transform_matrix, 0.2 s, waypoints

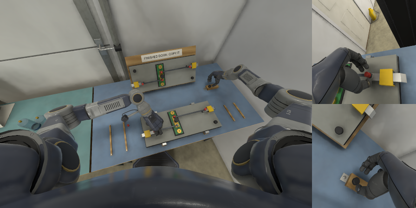R 647 -429 63, 0 0 -100, 97 26 0, 34, tips 15 22 124, 24 71 125, 7 71 126, -10 40 66, -21 40 59. L 274 9 82, -5 -7 -100, 71 70 -8, 24, tips 15 -28 124, 24 -66 125, 6 -66 125, -10 -40 63, -22 -40 58. Base. Head 0 60. Camera 101 -1 691, 50 0 -87, 0 -100 0
right matrix: -0.260 0.966 -0.002 0.647 0.966 0.260 -0.004 -0.429 -0.003 -0.003 -1.000 0.063; gripper: 0.034; thumb: 0.015 0.022 0.124; index: 0.024 0.071 0.125; middle: 0.007 0.071 0.126; ring: -0.010 0.040 0.066; little: -0.021 0.040 0.059
left matrix: -0.706 0.706 -0.050 0.274 0.708 0.703 -0.069 0.009 -0.014 -0.085 -0.996 0.082; gripper: 0.024; thumb: 0.015 -0.028 0.124; index: 0.024 -0.066 0.125; middle: 0.006 -0.066 0.125; ring: -0.010 -0.040 0.063; little: -0.022 -0.040 0.058
base: 0.000 0.000 0.000
head: 0.001 1.049

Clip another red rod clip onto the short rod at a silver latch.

right ring: -0.010 0.040 0.065
left matrix: -0.706 0.706 -0.050 0.272 0.708 0.703 -0.069 0.007 -0.013 -0.084 -0.996 0.093; thumb: 0.015 -0.027 0.124; middle: 0.006 -0.067 0.125; ring: -0.010 -0.040 0.065
head: 0.002 1.047
